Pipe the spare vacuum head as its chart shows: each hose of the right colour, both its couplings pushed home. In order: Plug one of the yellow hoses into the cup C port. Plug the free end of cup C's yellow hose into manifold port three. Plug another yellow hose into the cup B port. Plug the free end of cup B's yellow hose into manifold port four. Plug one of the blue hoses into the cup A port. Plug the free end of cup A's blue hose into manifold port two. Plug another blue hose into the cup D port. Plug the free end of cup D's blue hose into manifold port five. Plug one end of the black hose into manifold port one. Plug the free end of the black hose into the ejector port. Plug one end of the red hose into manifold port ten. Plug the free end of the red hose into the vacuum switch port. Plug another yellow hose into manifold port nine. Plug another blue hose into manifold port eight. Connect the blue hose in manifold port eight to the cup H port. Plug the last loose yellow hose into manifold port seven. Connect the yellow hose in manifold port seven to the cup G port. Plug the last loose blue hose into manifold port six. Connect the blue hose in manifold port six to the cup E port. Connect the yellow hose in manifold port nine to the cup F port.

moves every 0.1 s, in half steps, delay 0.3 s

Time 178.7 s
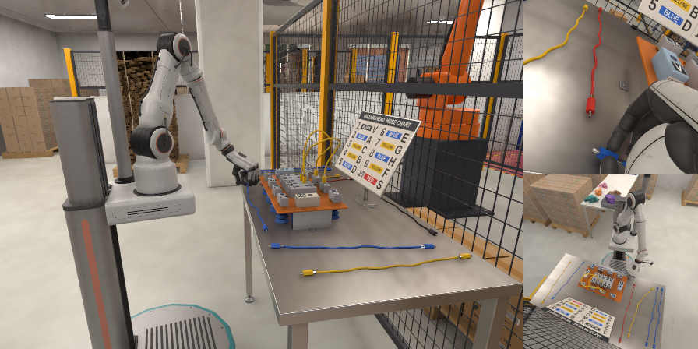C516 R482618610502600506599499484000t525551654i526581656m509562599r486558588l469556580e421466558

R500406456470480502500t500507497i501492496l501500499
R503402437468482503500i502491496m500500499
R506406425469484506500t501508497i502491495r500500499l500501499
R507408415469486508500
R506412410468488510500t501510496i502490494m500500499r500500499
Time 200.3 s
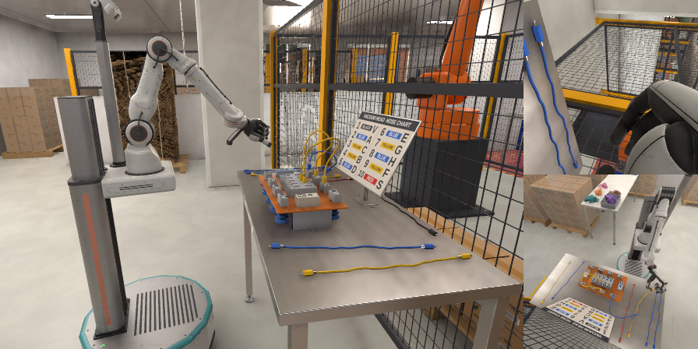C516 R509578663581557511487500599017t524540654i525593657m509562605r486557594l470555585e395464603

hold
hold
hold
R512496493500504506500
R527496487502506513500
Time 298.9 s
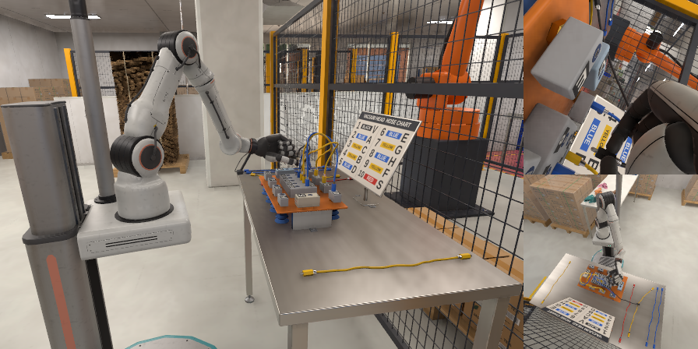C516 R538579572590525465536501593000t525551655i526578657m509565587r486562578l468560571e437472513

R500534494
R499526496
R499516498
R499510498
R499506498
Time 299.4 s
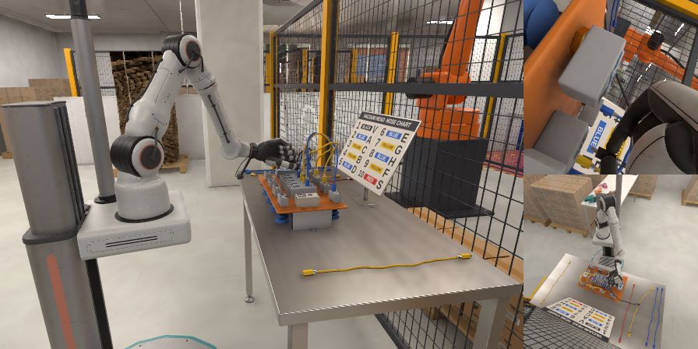C516 R538584571590525465536501593000t525551655i526578657m509564588r486562578l468559571e439474516

R499504498
R497504497
R493502496t502512494i503488493m500500501r500499501l501500501
R493504496
R497506497t502513493i503487492
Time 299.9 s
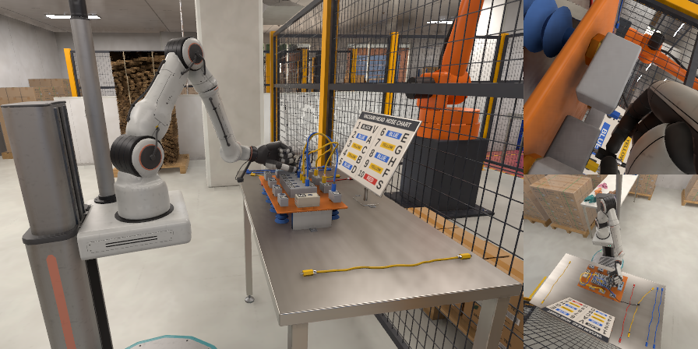C516 R538587571590525465536501593000t525551655i526578657m509564588r486562578l468559571e441476518

R499508498500500500500t502516492i502484490
R497510495t503518490i503482488
Rt504520489i504481487
Rt505523488i505479486
Rt504524487i505478485
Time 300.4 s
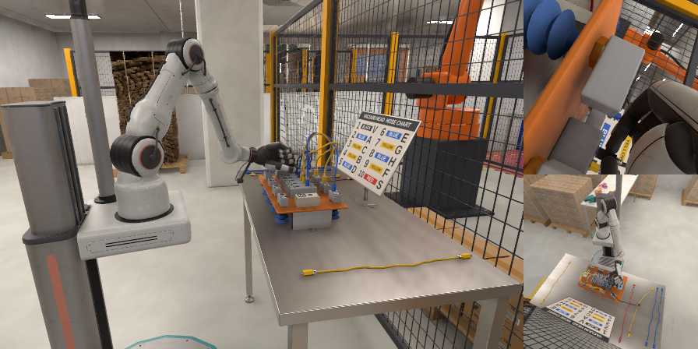C516 R538588571591524466535500594000t524551655i526579657m509564589r486561580l469559572e441477519

hold
hold
R495510495
R494514492
R498516491
R500520492
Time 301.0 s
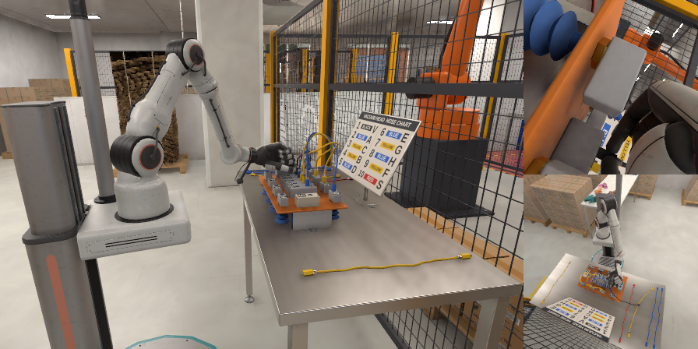C516 R538588571591524466535500594000t524552655i526579657m509564589r486561580l469559572e441477519

R498522491
R496522493
hold
R498514493
hold
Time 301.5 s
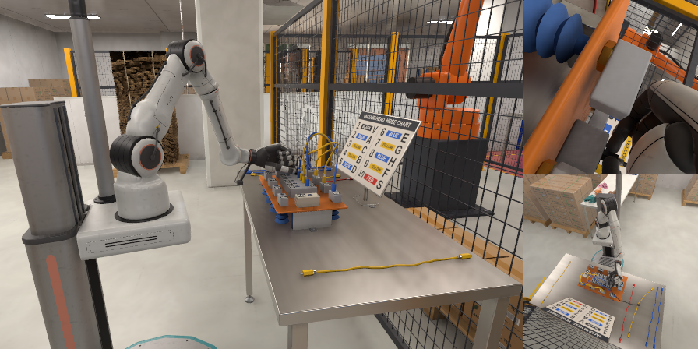C516 R538590571591524466535500594000t522552655i526579657m509564589r486561580l469559572e442478520

hold
R498502493
R499494496
R499492498
hold
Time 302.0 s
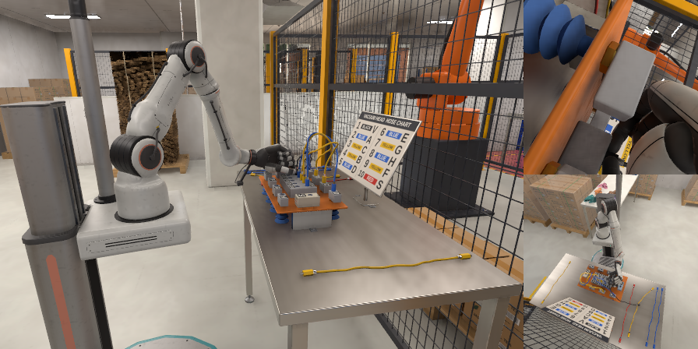C516 R538590571591524466535500594000t522552655i526579657m509564589r486561580l469559572e442478520

hold
hold
R495500495
R496506493
R496510491
R498514491
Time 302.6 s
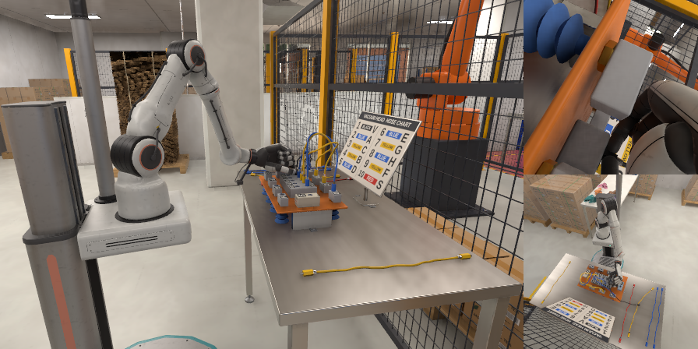C516 R538589571591525465536500593000t524552655i526579657m509564589r486561580l469559572e442478520

R496514493
hold
hold
hold
hold
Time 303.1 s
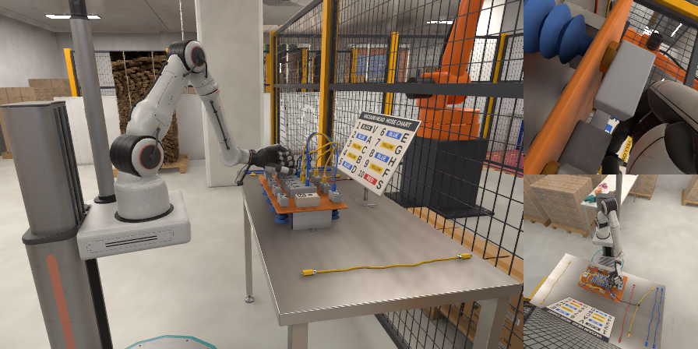C516 R538589571591524466535500594000t523552655i526579658m509564589r486561580l469559572e442478520

R498504493t502512494i502488493
R499498496t499500500i500499500
R499496498t500499500i500501500
Rt500498500i500502500
Rt500498500i500502500
R497498497t500497500i500503500
R487498501t501492500i499509499m500499506r500497504l501498504
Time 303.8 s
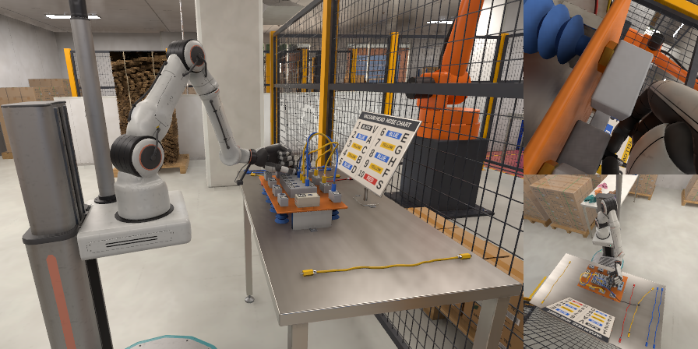C516 R538589571591525465536500593000t523551655i526580658m509564589r486561580l469559572e442478520

R476496506t501489501i498512499m500499508r500496505
R468490512t501492500i499509499m500499508r500498509l501497508
R466484511t501497499m500500508r500499505
R472478511504492507500m499499508r500500503l500500505
R481474509508482517500r500500503l501500502
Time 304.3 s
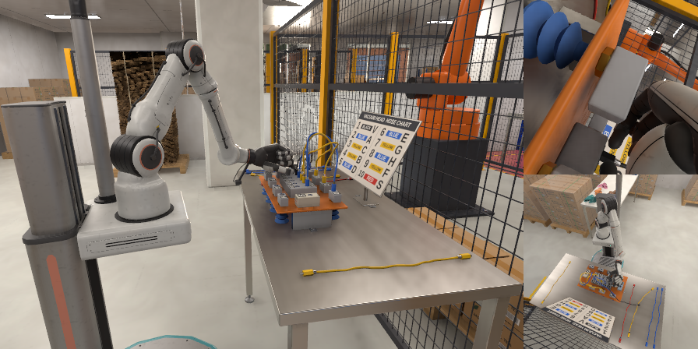C516 R535589572591525466535500594012t523543655i525590657m509563594r486558583l469557575e440477520

R487468517507472525500m500500503r500500503l501500503
R490464526508466531500r500500503
R497464532507468533500m500500501r500500503l500500502
R504470530504472530500
R507476525501480525500
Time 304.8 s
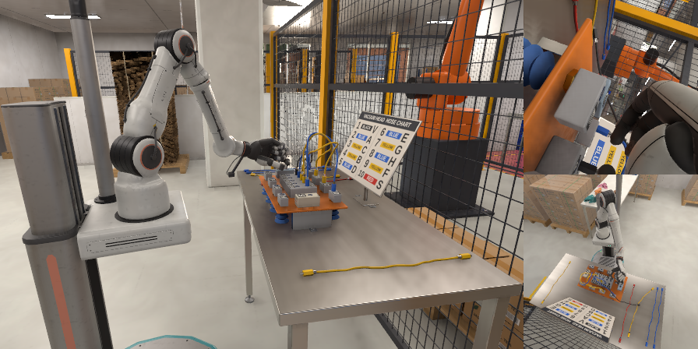C516 R528583578591538481521500598016t524540654i524594657m509562605r486557591l470556583e433468506

R506484514501488517500
R503490505502492509500
hold
hold
hold
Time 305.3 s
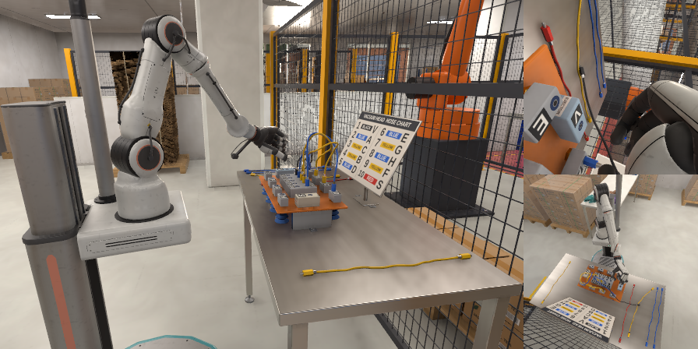C516 R529579586582556498502501600016t524540654i525594657m509562605r486557593l470556585e431465498

hold
hold
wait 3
B499503500
B497512500
B494525500
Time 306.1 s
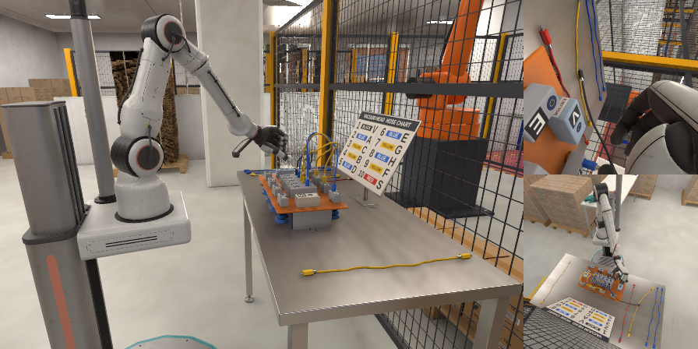C516 R529578586582557499501500600016t524540654i525594657m509562605r486557593l470556585e431464498

R498500501 B490537500
B487547500
B485554500
B484558501
B483560501
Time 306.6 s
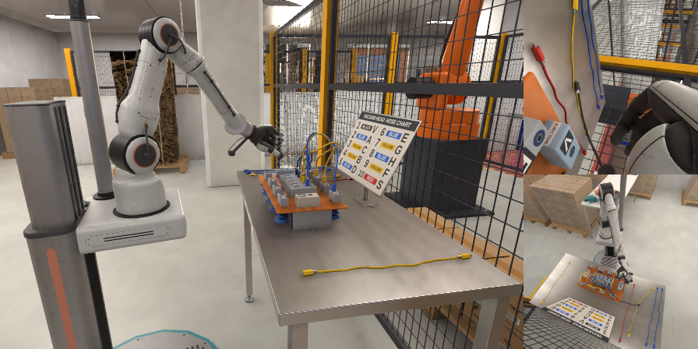C516 R520579599582557499501500600016t524540654i525594657m509562605r486557593l470556585e423464511

B484559500
B485555500
B487547500
B490536500
B493524500
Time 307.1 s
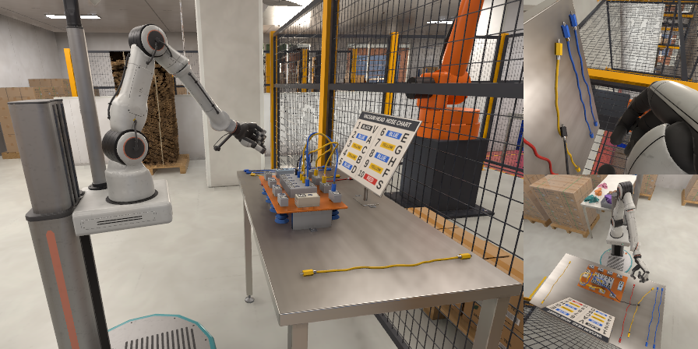C516 R501579627582557499501500600016t524540654i525594657m509562605r486557593l470556585e404465538

B497512500
hold
hold
hold
hold
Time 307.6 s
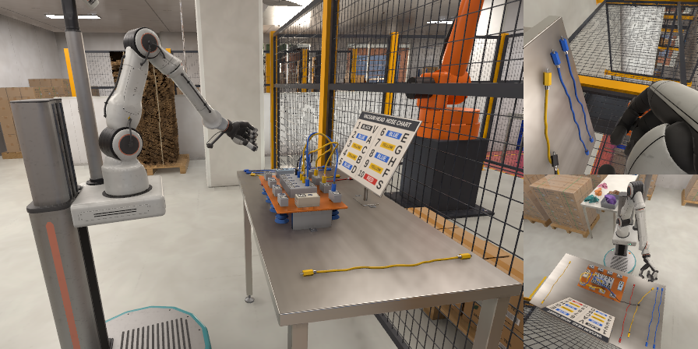C516 R495578636582557499501500600016t524540654i525594657m509562605r486557593l470556585e397464548

hold
hold
hold
R513502504503508503500
R530506511504516507500
R548512520507526510500
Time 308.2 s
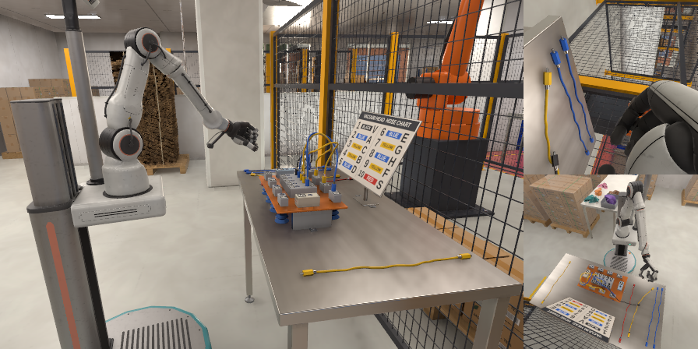C516 R495579636582557499501500600016t524540654i525594657m509562605r486557593l470556585e398465548

R560516523511534513500
R568520525512536516500
R571520527514536516500
R570520524515538515500
R571520522515538515500
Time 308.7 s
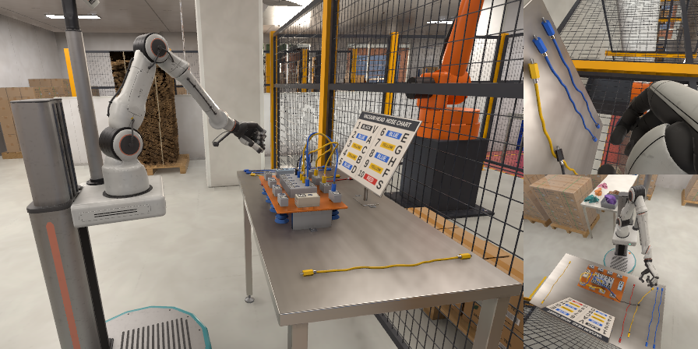C516 R505582640576564487520496598016t524540654i525594657m509562605r486557593l470556585e404469556

R565522521514534516500
R566524517516534517500
R563528512515534519500
R560534507515534521500
R549536502514532523500
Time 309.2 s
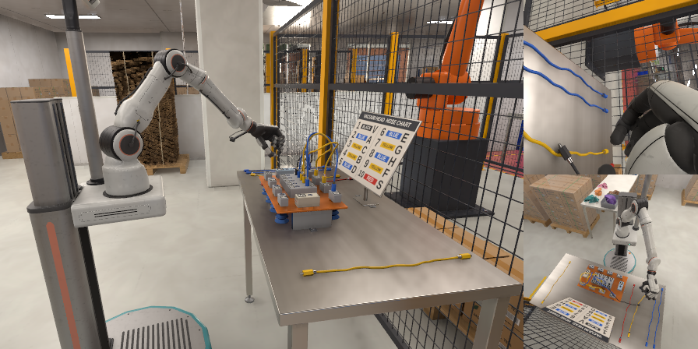C516 R524591646554579471556491582016t524540654i525594657m509562605r486557593l470556585e419484571

R541538495514530523500
R529530492512522518500
R517522492509514513500
R506510493
R501502496502502501500
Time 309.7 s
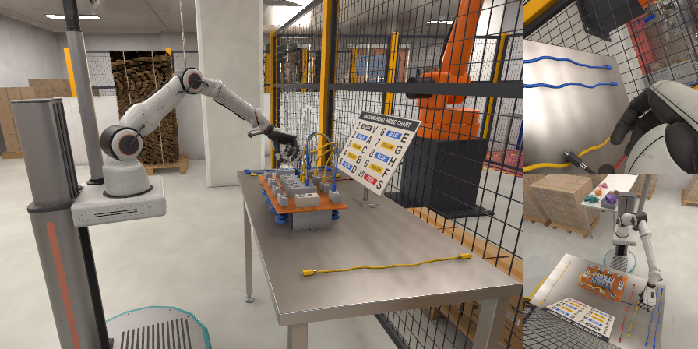C516 R536602648525592469580498560016t524540654i525594657m509562605r486557593l470556585e431499577

hold
hold
R499514498502502501500
R499532498506504502500
R501546496
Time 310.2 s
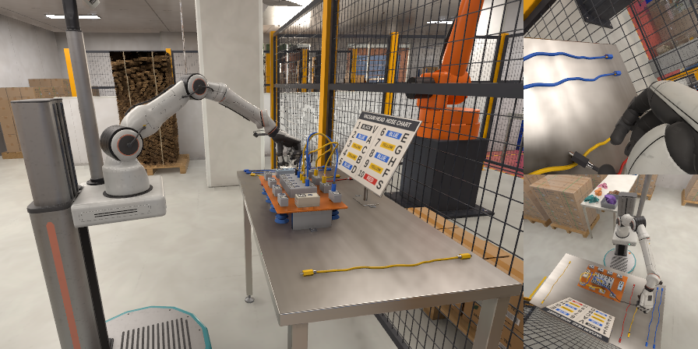C516 R538605647519594471583500556016t524540654i525594657m509562605r486557593l470556585e432501577

R502546494503502503500
R502542494
R502534492
R503526490
R502518492
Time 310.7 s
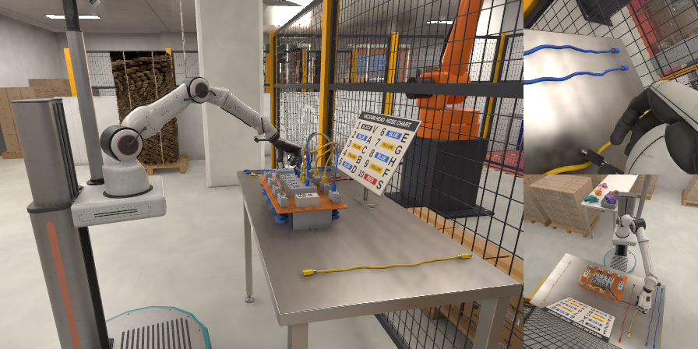C516 R538614647517595473584500554016t524540654i525594657m509562605r486557593l470556585e434505578

R500510494
hold
hold
hold
hold
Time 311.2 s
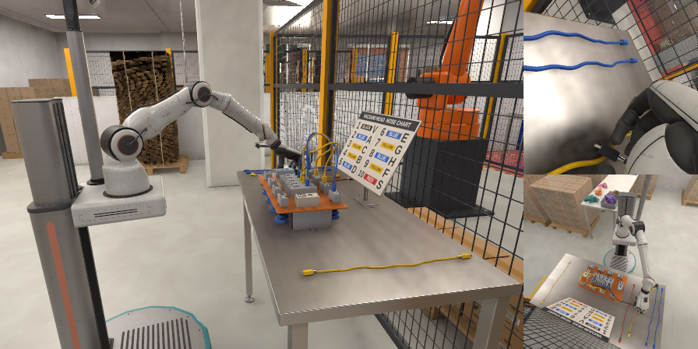C516 R538621646517595473584501554016t524540654i525594657m509562605r486557593l470556585e436508578

hold
Rt500505500i500495500
hold
Ri500495500
Ri501495500
Rt500501500i501495500
Rt500502500i501495500
Rt500503500i500495500
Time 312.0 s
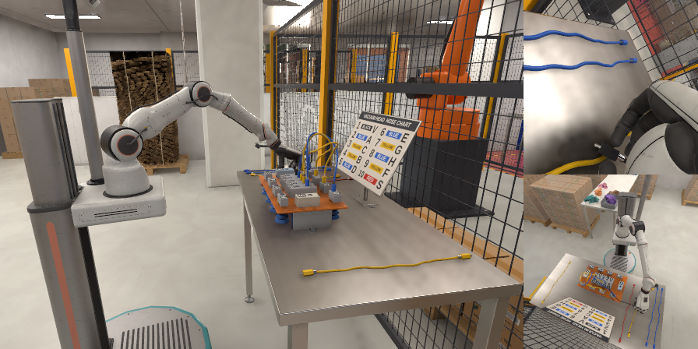C516 R538621646517595473584500554009t524545654i525589657m509561605r486557593l470556585e436508578

Rt500503500i500495500
Rt500504500i500494500
Rt500504500i501494499
Rt500500499i500498499
Rt501502498i501497497m500500498r500500498l501500498
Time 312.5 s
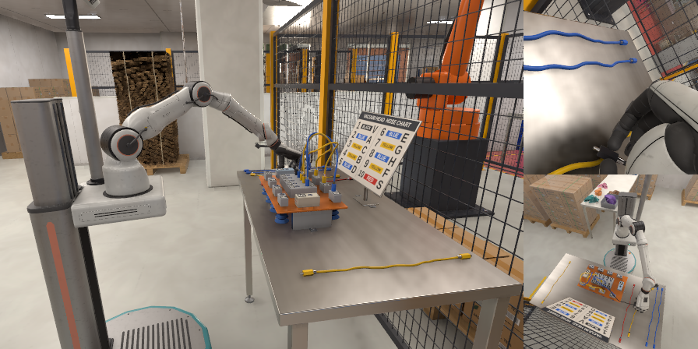C516 R538621646517595473584500554002t524548655i526582657m509561605r486557593l470556585e436508578

Rt501504497i501495496m500500495r500500496l501500496
Rt501505498r500500496
Rt500506498i500494498m500500495r500500496l501501496
Rm500500496r500500496l501501496
Ri501495498m500500496r500500496
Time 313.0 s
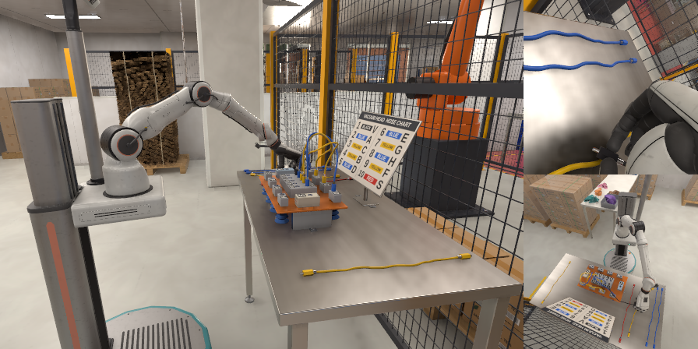C516 R538621646517595473584500554001t525549654i526580656m509561603r486557591l470556583e436508578

Rt501506498m500500496r499501496l500501497
Rm500500496r499501496l500501497
R499494498t502511495i502490494m500501496
R498490499t503519491i504482490r500502498l500501498
R498484499t503523488i504479487m500502498r500502498
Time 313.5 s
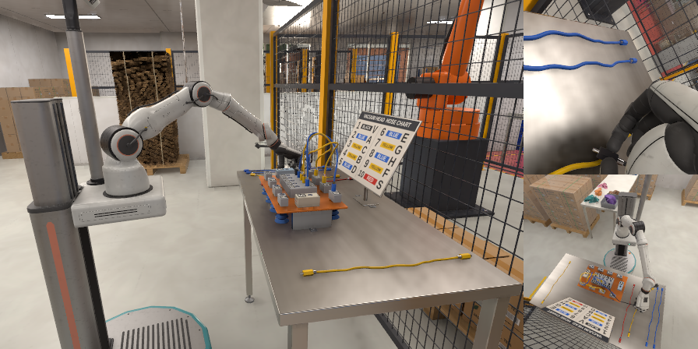C516 R538621646517595473584500554000t524549654i526580657m509562596r486557585l470557577e436508578

R498482499t503522489i504480488m500501498l500501498
R499480498501498498500i505479488m500501498r499502498
R497476497499496498500
R493458494493488494500t502522488i504479487
R489438488486476490500
